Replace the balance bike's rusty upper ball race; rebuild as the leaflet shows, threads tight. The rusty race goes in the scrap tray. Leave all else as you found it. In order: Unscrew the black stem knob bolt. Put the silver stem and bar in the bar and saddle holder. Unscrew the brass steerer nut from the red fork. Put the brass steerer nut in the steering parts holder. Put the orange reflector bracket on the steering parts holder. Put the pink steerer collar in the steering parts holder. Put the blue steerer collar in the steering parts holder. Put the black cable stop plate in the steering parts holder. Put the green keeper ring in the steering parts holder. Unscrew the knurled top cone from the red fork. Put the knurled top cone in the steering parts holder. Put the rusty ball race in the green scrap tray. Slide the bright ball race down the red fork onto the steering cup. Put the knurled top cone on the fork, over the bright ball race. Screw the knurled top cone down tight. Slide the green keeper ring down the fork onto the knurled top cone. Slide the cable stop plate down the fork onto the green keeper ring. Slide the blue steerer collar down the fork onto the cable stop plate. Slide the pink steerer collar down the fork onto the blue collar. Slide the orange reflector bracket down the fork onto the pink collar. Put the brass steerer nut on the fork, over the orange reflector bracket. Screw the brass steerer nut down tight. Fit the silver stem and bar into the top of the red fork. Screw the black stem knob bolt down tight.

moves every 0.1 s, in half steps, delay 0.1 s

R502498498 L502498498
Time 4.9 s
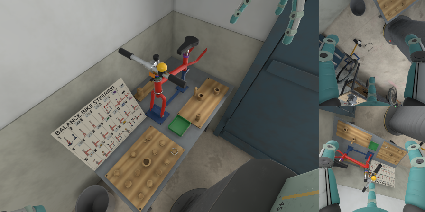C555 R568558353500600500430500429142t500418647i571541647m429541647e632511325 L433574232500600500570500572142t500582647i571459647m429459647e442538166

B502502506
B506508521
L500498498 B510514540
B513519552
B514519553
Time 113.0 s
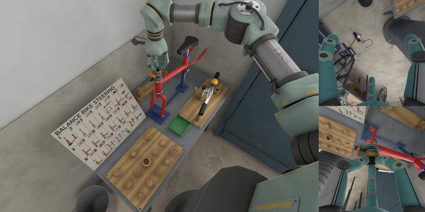C555 R492625386500600500565500576015t500485647i512509647m487508647e557561358 L423574206500600500556500583142t500582647i571459647m429459647e443538143

R502512498500366500500
R502512498500366498500
R504512497500372498500
R504512497500400498500
R506512499500432500500i502500501m499502501
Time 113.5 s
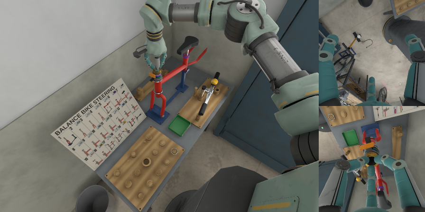C555 R491625386500600500475500597015t500484647i514506647m486507647e556559358 L422574205500600500556500583142t500582647i571459647m429459647e443538142

R506512499500464500500m500502501
hold
Rt500496502i502501501m500502500
hold
Ri501501501
Rt500494502i503502501m499501500
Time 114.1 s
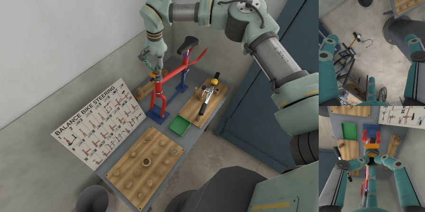C555 R491625386499600500455499589015t500485647i514507647m486509647e556559358 L422574205500600500556500583142t500582647i571459647m429459647e443538142

R506506501500500498500t500494501m499500499
R506500501500504498500t500493501i503503500
R506496501500514498500m499500500
R506490501500526500500t500499500i500502500m500499500
R504490499500552500500t500510496i490496496m508495496
R504490497500578502500t500520491i478488488m519489488
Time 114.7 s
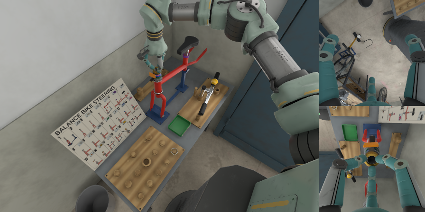C555 R491625386500600500464500593021t500479647i516509647m486508646e556558358 L422574206500600500556500583142t500582647i571459647m429459647e443538142

R503494496500604500500t500527485i470483478m528484479
R504496497500622500500t500499501i501501501m499501501
R502498498500632500500t500498502i500501501m501501502
R502498500500636500500t500493504i509505505m492505505
R502498498500636500500
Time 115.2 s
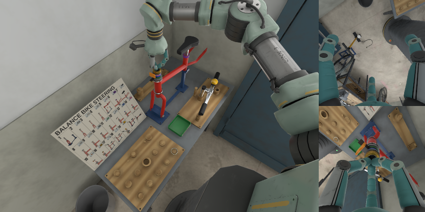C555 R491624386500600500544500590002t500489644i507503643m493504643e557559358 L423574206500600500556500583142t500582647i571459647m429459647e443538142

R502498498500636500500i505504503m494504503
R504498497500636500500i502502501
R504498497500636500500
R504498499500636500500
R502498498500636500500
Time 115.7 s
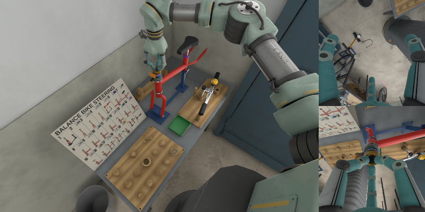C555 R491624386500600500599500510014t500485646i513507647m487508647e557561358 L423574206500600500556500583142t500582647i571459647m429459647e443538142

R502496498500636500500
R502496498500636500500
R504498497500636500500
R504498497500636500500
R504498497500636500500
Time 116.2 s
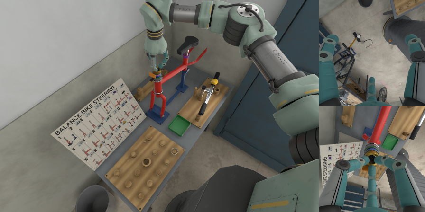C555 R491624386500600500569500427014t500485646i513507647m487508647e557563359 L422574206500600500556500583142t500582647i571459647m429459647e443538142

R502498500500636500500
R502498498500636500500
R502496498500638500500
R502496498500636500500
R502498498500636500500
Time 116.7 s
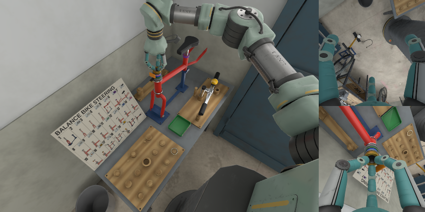C555 R491624386500600500464500407014t500485646i513507647m487508647e558566359 L423574206500600500556500583142t500582647i571459647m429459647e443538142

R502498498500636500500
R502498498500636500500
R504498497500636500500
R504498497500632500500
R504500497500606500500
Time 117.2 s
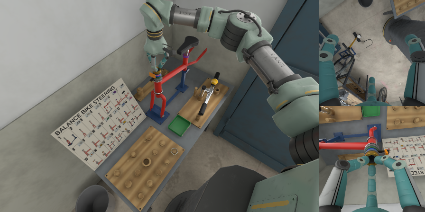C555 R491624386500600500402500481014t500485646i513507647m487508647e557568359 L423574206500600500556500583142t500582647i571459647m429459647e443538142

R502506500500572500500
R502510500500540500500
R502514498500520500500
R502512498500504500500
R504512497500488500500
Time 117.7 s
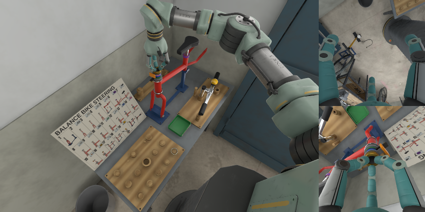C555 R491625386500600500403500525014t500485646i513507646m487508646e557571360 L423574206500600500556500583142t500582647i571459647m429459647e443538142

R502512498498460500500
R502512498498432500500
R502510500500404500500
R502510500500384500500t500498502i502500501
R502510502500372500500i503500501
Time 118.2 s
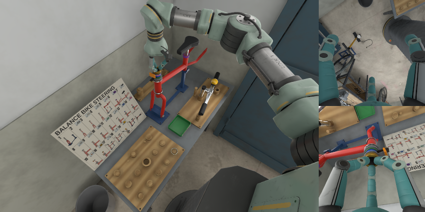C555 R491625386500600500400500493012t500486645i511507646m487507646e557570360 L423574205500600500556500583142t500582647i571459647m429459647e443538142

R502510500500368500500
R502510500500366500500i503501502
R502510500500366500500t500497502i503501502
R500510500500368500500i504501502
R502512500500368500500t500496502
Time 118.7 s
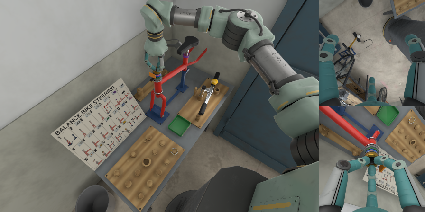C555 R492625386500600500456500410012t500486646i512507646m487507647e557567359 L423574205500600500556500583142t500582647i571459647m429459647e443538143

R502512500500368500500
R502512500500366500500i504502502
R502512500500366500500
R502512500500366500500t500495502
R502512498500368500500
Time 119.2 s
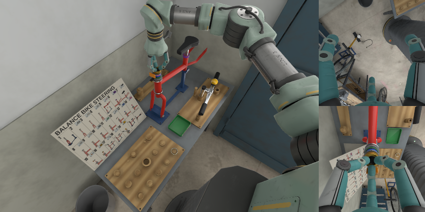C555 R491625386500600500549501413012t500486646i512507646m488507646e557565359 L423574205500600500556500583142t500582647i571459647m429459647e443538143

R502510498500368498500t500495503m498502501
R504510497500368498500t500494503i505502502
R504510497500366498500
R504510497500366498500t500493503
R504510497500368498500i505502502m497501502
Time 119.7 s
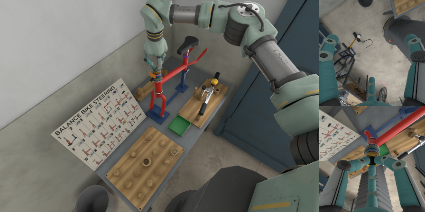C555 R491625386499600501600501490012t500487646i513507646m488508646e557563359 L423574205500600500556500583142t500582647i571459647m429459647e443538142

R504510497500368498500t500492503
R504512499500368498500i505502502
R504512499500366498500t500492503
R504512497500366498500t500492503m496501501
R504512497500368498500t500491503m496502501
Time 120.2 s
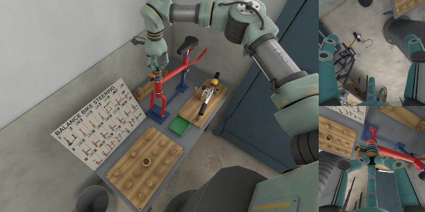C555 R491625386499600500564500577012t500486646i512508646m488507647e557561358 L423574205500600500556500583142t500582647i571459647m429459647e443538142

R504512497500368498500
R504512497500368498500
R504510497500372498500t500491504i506502503
R504510497500398500500i507502503m497502502
R506512499500432500500t500491504i507502503
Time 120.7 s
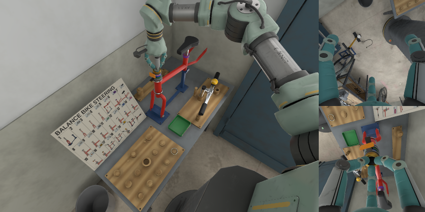C555 R491625386500600500475500597014t500485646i512508646m486507646e556559358 L423574205500600500556500583142t500582647i571459647m429459647e443538142

R506512499500464498500
R508514501500484498500i505501502m499502501
hold
hold
Rt500494502i504501501m500502500
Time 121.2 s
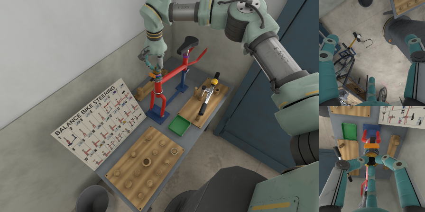C555 R491625386499600500455500589017t500484647i515508647m485507647e556559358 L422574205500600500556500583142t500582647i571459647m429459647e443538142

Rt500492502i505502501m498503500
R508508501m498504500
R508502501t500489502i507503501m495505500
R508494501500504498500t500479501i515508500m487509500
R506488499500508500500t500481499i513508499m483510500
R504486497500508500500t500494498i508505499m483510500
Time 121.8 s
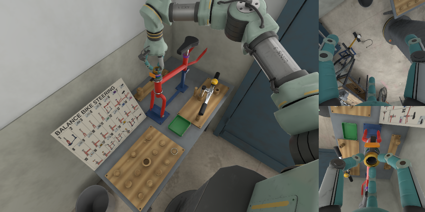C555 R491625386500600500455500589031t500473649i521511648m483511646e556559358 L422574206500600500556500583142t500582647i571459647m429459647e443538142

Rt500503498i501502499m495502500
Rt500507499i498500500m501498500
Rm504496500
Rm503497500
hold
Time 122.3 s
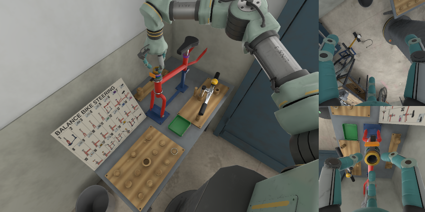C555 R492624386500600500459500591047t500469646i527516647m472516646e556558358 L423574206500600500556500583142t500582647i571459647m429459647e443538142

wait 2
R502506498
R502516498
R504524497
R504522497
R504516499
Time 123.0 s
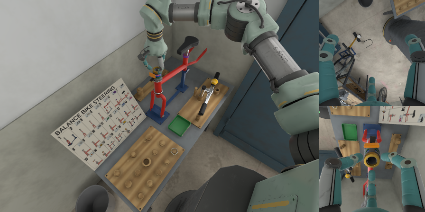C555 R491626386500600500458500591045t500470646i527516647m473515646e556559358 L423574206500600500556500583142t500582647i571459647m429459647e443538142

R502506500
hold
Rt500503500i496498500m503498500
Rt500511500i490494500m510495500
Rt500505499i493496498m507496498
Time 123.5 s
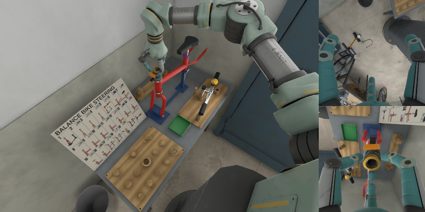C555 R491628386500600500458500591045t500470646i526515647m473515646e556560358 L423574206500600500556500583142t500582647i571459647m429459647e443538142

Rt500501500i498499500m502499500
Rt500505498i493496497m506496497
Rt500515494i482490491m517490492
Rt500523489i472484483m527485484
Rt500523489i471483482m528484483
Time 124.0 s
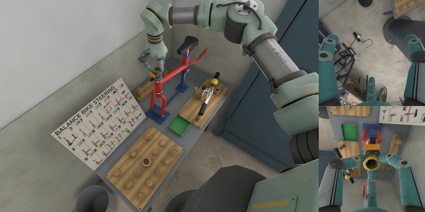C555 R491628386500600500458500591032t500476646i521512646m479512646e556560358 L423574206500600500556500583142t500582647i571459647m429459647e443538142

hold
Ri472484483
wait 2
R504494497
R504492497
R502490498
R502490498
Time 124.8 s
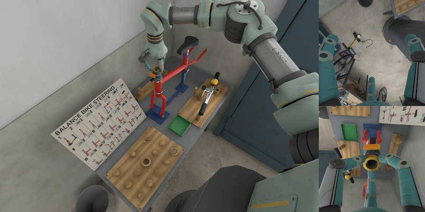C555 R491628386500600500458500591030t500477646i520512646m479512645e556560358 L423574206500600500556500583142t500582647i571459647m429459647e443538142

hold
hold
hold
R504486497
R504472497
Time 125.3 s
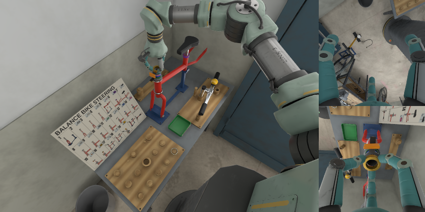C555 R491627386500600500458500591030t500477646i520512646m479512645e556560358 L423574206500600500556500583142t500582647i571459647m429459647e443538142

R503454494500502500500
R504446483500506500500
R505452463500514500500
R510470442500522500500
R513492419500530500500
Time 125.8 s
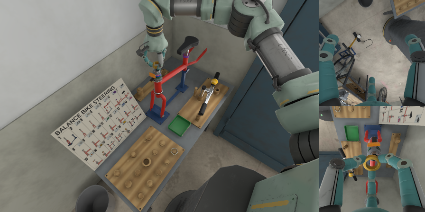C555 R492618383500600500463500593030t500477646i520512646m479512645e558555357 L423574206500600500556500583142t500582647i571459647m429459647e443538142

R515508403500538500500
R514520393500542500500
R514530393500544500500
R514538397498546500500
R515546403498546500500
